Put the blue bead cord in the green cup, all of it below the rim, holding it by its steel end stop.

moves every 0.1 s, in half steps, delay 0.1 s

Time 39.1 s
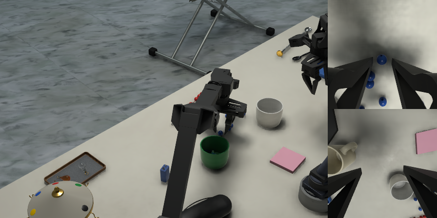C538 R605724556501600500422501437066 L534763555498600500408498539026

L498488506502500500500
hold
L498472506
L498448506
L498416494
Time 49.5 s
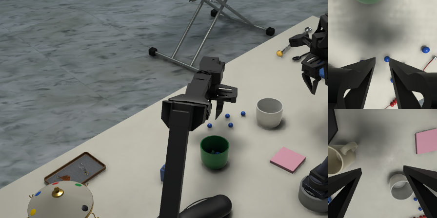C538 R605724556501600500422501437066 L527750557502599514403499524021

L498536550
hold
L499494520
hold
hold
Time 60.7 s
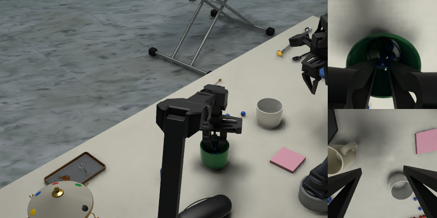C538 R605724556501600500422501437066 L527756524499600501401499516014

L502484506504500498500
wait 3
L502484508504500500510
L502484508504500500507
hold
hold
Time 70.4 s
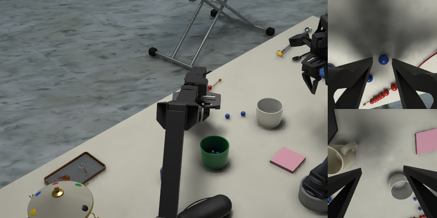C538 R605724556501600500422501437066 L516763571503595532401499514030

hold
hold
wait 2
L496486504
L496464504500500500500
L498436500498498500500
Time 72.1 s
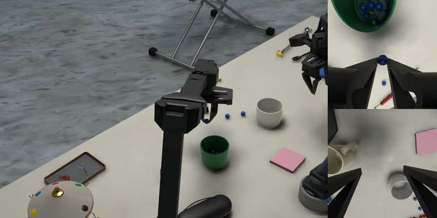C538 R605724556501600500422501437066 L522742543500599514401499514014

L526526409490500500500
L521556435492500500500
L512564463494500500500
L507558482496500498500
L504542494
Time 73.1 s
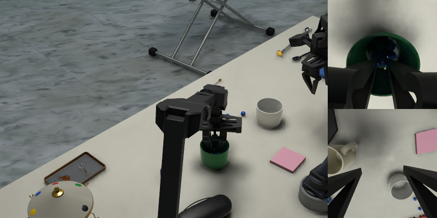C538 R605724556501600500422501437066 L527755524499600503401499513014

L502496502502500500507
hold
hold
L502490502
L502468502504502500500
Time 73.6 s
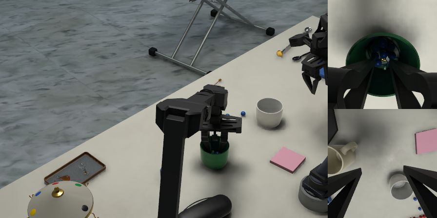C538 R605724556501600500422501437066 L527756524499600503401499513021

L502438506508502498500
L505396516516506497500
L512364537526508493500
L524380573530508493500
L533420605530508493500
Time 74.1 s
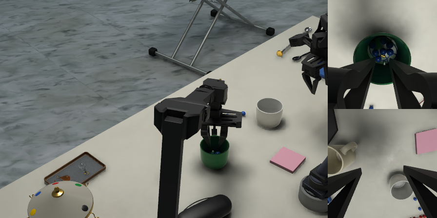C538 R605724556501600500422501437066 L527748525499600505401498515021

L538460624530508493500
L538498628526510495500
L536508630528510495500
L534510630528508495500
L532510629528508495500
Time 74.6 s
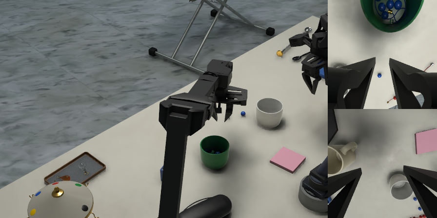C538 R605724556501600500422501437066 L533742546504598521402499521021

L530512627528508495500
L526530619528508495500
L523546607528508493500
L516552585524506493500
L511542564520504495500
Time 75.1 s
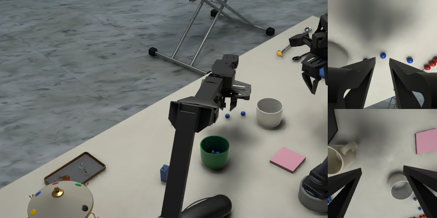C538 R605724556501600500422501437066 L540750568508593535404498527021

L506518542
L505498526512500497500
hold
L503478514
L502482510506500498509
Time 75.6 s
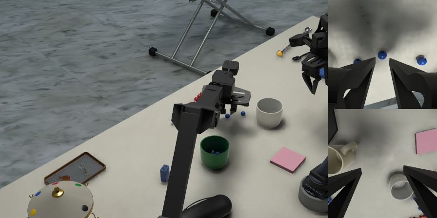C538 R605724556501600500422501437066 L541759575511590541404498529021

L503492512
L503504514
L503512514
L503510514
hold
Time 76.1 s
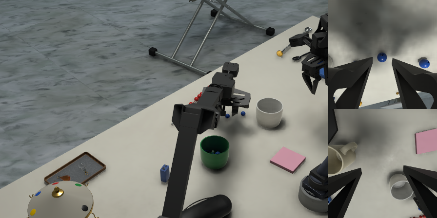C538 R605724556501600500422501437066 L541762575511590541404498529030

hold
L500486510
hold
L500486510504500498469
hold
hold
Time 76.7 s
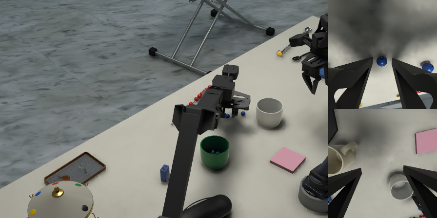C538 R605724556501600500422501437066 L541763576511590542404498529025

hold
L514482503
L514460503502502500500
L514430499498502500500
L509392482494502500500
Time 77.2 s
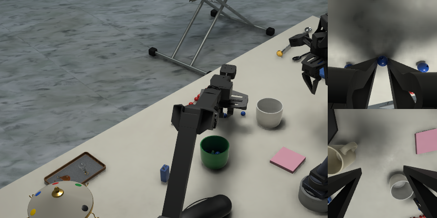C538 R605724556501600500422501437066 L540763576510590541404498528014

L500366462492500502500
L489362440492500502500
L482372423494500500500
L477406405490500502500
L473430395488500503500
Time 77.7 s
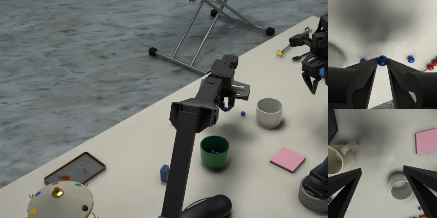C538 R605724556501600500422501437066 L538750567508595531404498529014

L473436395488500503500
L473438397488500503500
L477440399488500503500
L479446397488500503500
L479466393488500503500
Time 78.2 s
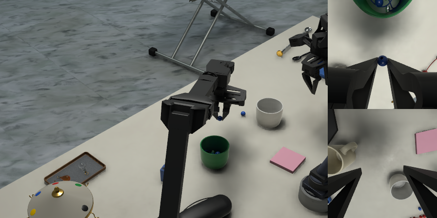C538 R605724556501600500422501437066 L532743546504598519404498529014

L479490393488500503500
L482526409486500503500
L489554430488498503500
L496560458490498500500
L501552478494500500500
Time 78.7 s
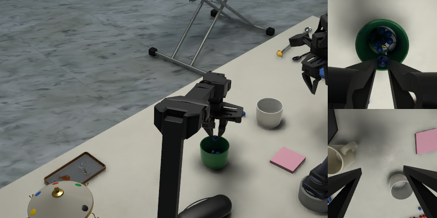C538 R605724556501600500422501437066 L527748527500600506404498529014

L502536492
hold
hold
hold
L502484506504500498500
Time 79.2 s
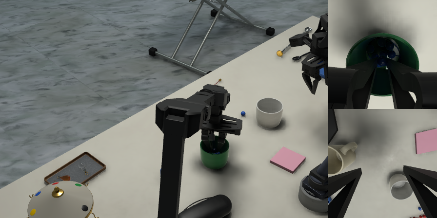C538 R605724556501600500422501437066 L527755524499600503404499528014

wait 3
L502484506504500500510
L502484506504500500507
hold
L502484508
hold
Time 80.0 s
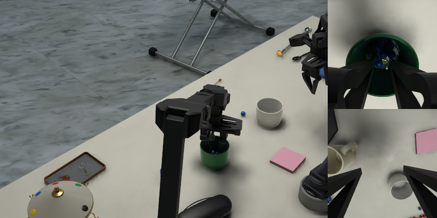C538 R605724556501600500422501437066 L526755524499600502404498528021

L502468506506500498500
L502444506508498498500
L503408516516498495500
L504372532524496493500
L501378570532496492500
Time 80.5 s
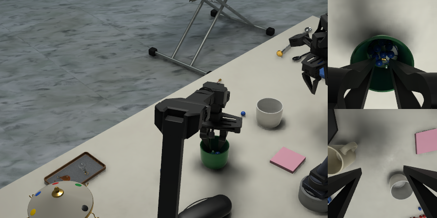C538 R605724556501600500422501437066 L526751524499600503404498528021

L497410604532496492500
L494448626534494492500
L492482631530494493500
L494498628530494493500
L494500626530496495500
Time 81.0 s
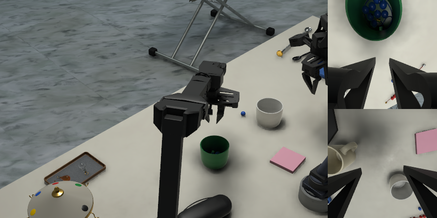C538 R605724556501600500422501437066 L526740543503598521403498524021

L494500624530496495500
L494500622530496495500
L494500622530496493500
L494500622530494493500
L494512620530494493500
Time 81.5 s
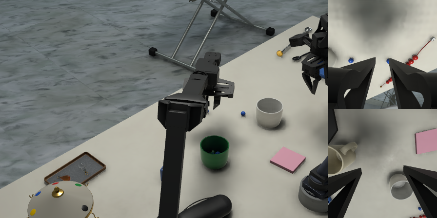C538 R605724556501600500422501437066 L526744565506593537402498521021

L495530612530494493500
L498542592528496495500
L499544568524496495500
L500524544
hold
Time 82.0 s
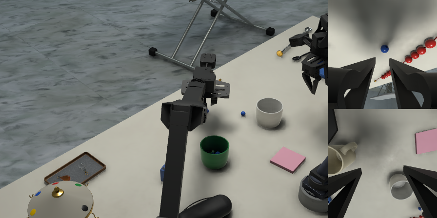C538 R605724556501600500422501437066 L525756582508586550402499518021

L499484518
hold
L497476514508500500509
L495488512
L492504508
L490516506
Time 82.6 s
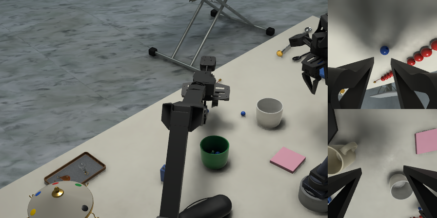C538 R605724556501600500422501437066 L525757584508585552402499518030

L490524502
L492514502
hold
hold
hold
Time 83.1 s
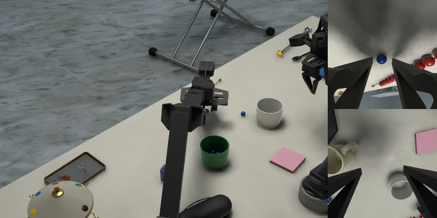C538 R605724556501600500422501437066 L524762584508585553402498518030

L498490504502500500470
hold
hold
hold
L498486504
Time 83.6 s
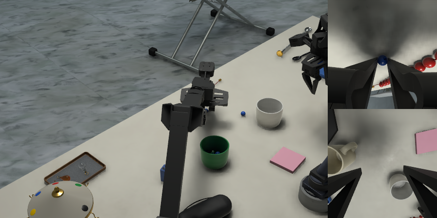C538 R605724556501600500422501437066 L524763584508585553402498518014

L498466504500500500500
L498438500496500500500
L499404486492498500500
L501368470490498500500
L503358442488498501500
L510364417490500500500
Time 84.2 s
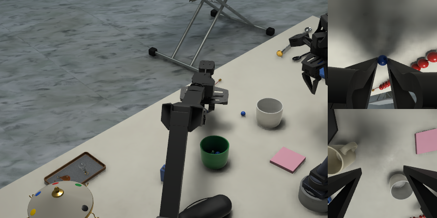C538 R605724556501600500422501437066 L524760580506590544402498518014

L515394393488500501500
L516422381484502503500
L516434377482502503500
L512438375482500503500
L510442375482500503500
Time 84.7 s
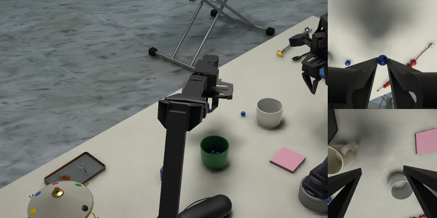C538 R605724556501600500422501437066 L525746560504595531402499518014

L510444375482500503500
L508462377482500503500
L506484382482500503500
L505520402482500503500
L506550426482500503500
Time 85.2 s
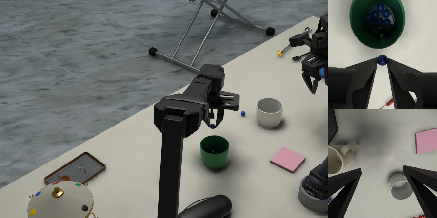C538 R605724556501600500422501437066 L526742535501599514401498517014

L506562456484500501500
L505558480490500500500
L504546492492500500500
hold
hold
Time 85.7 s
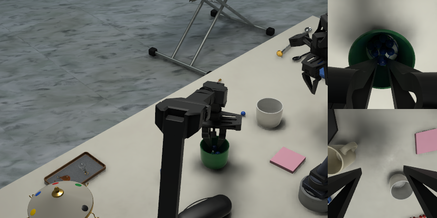C538 R605724556501600500422501437066 L526754525499600503402498517014

hold
L504498502502500498510
L504496502502500498507
hold
hold
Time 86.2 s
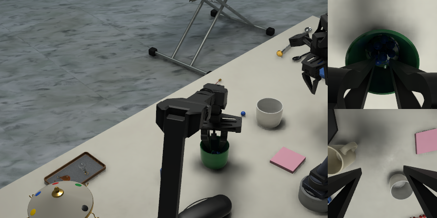C538 R605724556501600500422501437066 L527755525499600502401499517022

hold
L502476500504502500500
L502450502506506498500
L504412508512512495500
L511374523522518491500
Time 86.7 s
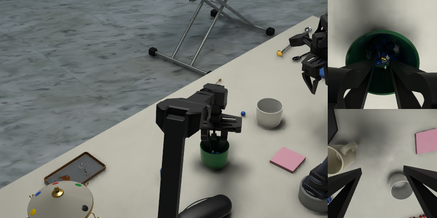C538 R605724556501600500422501437066 L526755524499600501402498518021

L529376559529522487500
L546408592531522486500
L557446609529522487500
L560482613527522487500
L564498613527524487500
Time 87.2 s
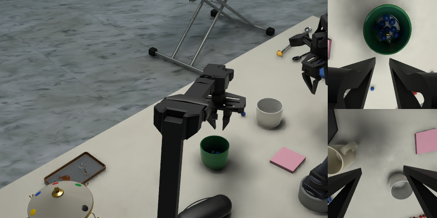C538 R605724556501600500422501437066 L531740534506599514405501532021

L562502613527524487500
L562500613527524487500
L561500611527524487500
L561498611527522487500
L559498609527522487500
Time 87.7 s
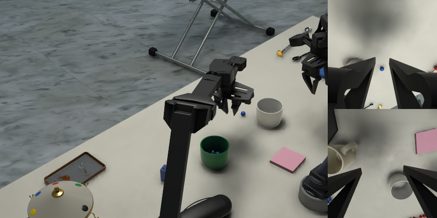C538 R605724556501600500422501437066 L543744555517595527412502548021

L553510608527522487500
L547530602527522487500
L534540582523518489500
L521538561519514489500
L512518539
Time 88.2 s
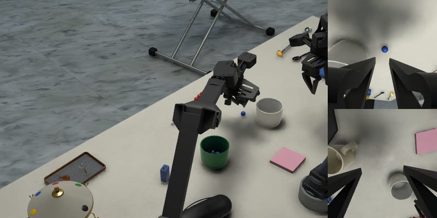C538 R605724556501600500422501437066 L553752574528589536422500562021

L507498526
hold
L503476514508500498500
hold
L501476512508500498509
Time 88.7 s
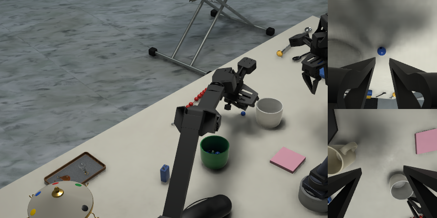C538 R605724556501600500422501437066 L554757578532587538424500565021

L502490510
L506506506
L506518504
L506524502
L508514502
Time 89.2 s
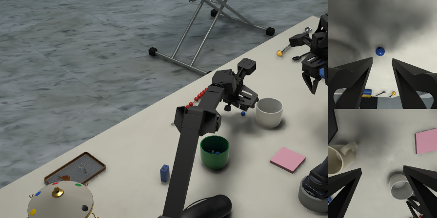C538 R605724556501600500422501437066 L554759578532586540424498564030

hold
hold
L506490502
L506490502502500498470
hold
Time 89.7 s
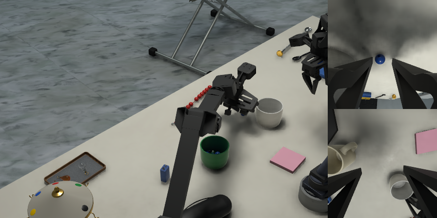C538 R605724556501600500422501437066 L555762578532586540423498564030

hold
hold
L504486502
L504466502500500500500
L504440500498500502500
L497406486494500506500
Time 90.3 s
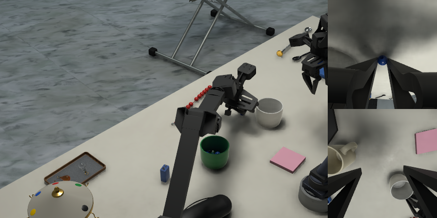C538 R605724556501600500422501437066 L555763578532586540423499564014

L486376469492500510500
L473370443493502512500
L462372424495502512500
L453398404493500512500
L447424392489500513500
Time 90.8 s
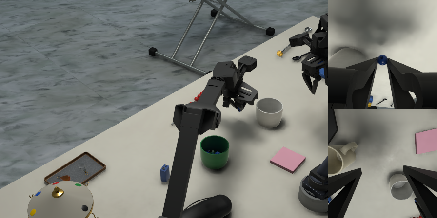C538 R605724556501600500422501437066 L550751569525592530424500564014

L442432387489500513500
L440432385489500513500
L438434385489498513500
L436438385489498515500
L438458387487498515500
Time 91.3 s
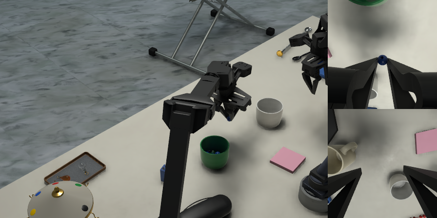C538 R605724556501600500422501437066 L539744547515597518424500565014

L443482393487500515500
L452518412487498515500
L461550434487498515500
L474560461490498510500
L489556481494500508500
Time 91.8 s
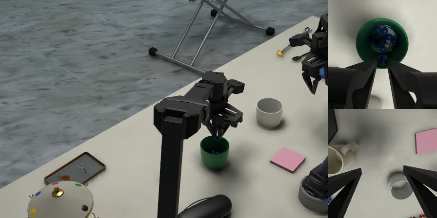C538 R605724556501600500422501437066 L528747526503600505423500564014

L498544492
hold
hold
hold
L502484506504500498500
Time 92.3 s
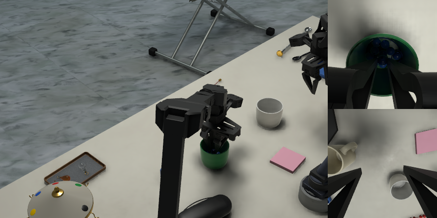C538 R605724556501600500422501437066 L527755524500600502423499564014

hold
hold
hold
L502484506504500500510
L502484506504500500508
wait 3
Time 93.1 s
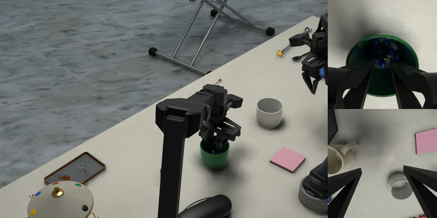C538 R605724556501600500422501437066 L527755524500600502423499564022

L504472506502500500500
L504452504
L504416504502500500500
L504376506
L504346502
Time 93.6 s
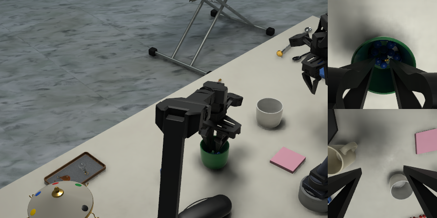C538 R605724556501600500422501437066 L526752523498600498423500564022

L502338494
L499354488
L497378484
L497408486
hold
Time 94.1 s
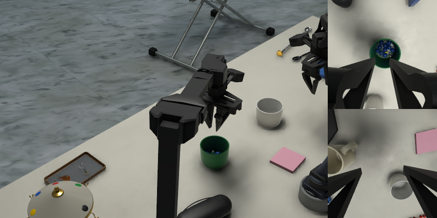C538 R605724556501600500422501437066 L526729520498600498423500564022

hold
hold
hold
hold
hold
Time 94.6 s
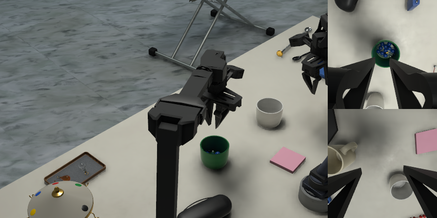C538 R605724556501600500422501437066 L525727519498600498423500564022

hold
hold
hold
hold
hold
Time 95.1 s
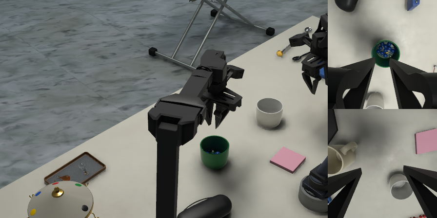C538 R605724556501600500422501437066 L525727519498600498423500564022

done
